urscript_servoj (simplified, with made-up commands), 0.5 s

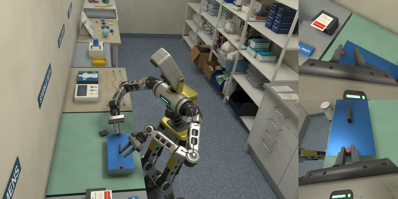R joints 26 59 -40 120 -92 51 -36, 396 -122 103, 22 74 -64, 96 -28 1, 17. L joints 55 46 -58 123 -149 78 56, 515 147 189, 76 -14 -64, -18 -98 0, 36. Torso joints 406. Base. Camera 1154 1161 1348, -52 -66 -54, -81 57 8
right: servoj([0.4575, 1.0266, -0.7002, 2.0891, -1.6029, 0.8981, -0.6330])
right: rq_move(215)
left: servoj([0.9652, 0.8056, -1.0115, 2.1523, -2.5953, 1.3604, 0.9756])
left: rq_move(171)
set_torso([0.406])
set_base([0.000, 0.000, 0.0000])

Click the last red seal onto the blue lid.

right: servoj([0.4443, 1.0175, -0.7108, 2.0638, -1.6031, 0.8917, -0.6588])
right: rq_move(254)
left: servoj([0.9674, 0.8020, -1.0122, 2.1463, -2.5935, 1.3601, 0.9730])
